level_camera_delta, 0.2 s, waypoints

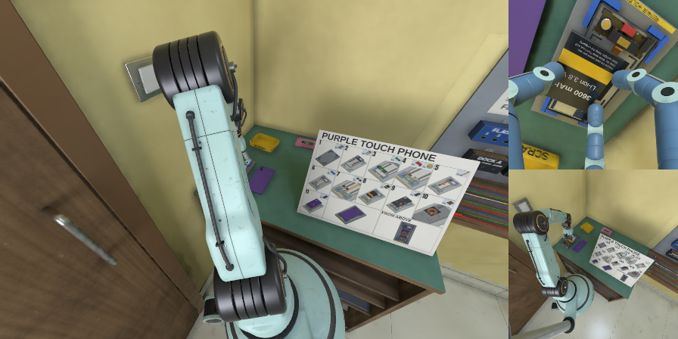R -79 543 614, -1 100 1, -90 -2 43, 48, tips 0 -40 147, 23 17 148, -23 17 148. Base. Head -97 43. Camera 599, 0 68 73, 100 0 0

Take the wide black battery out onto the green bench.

R537500484500500500485t500512498i500494499m500494499 B500500500
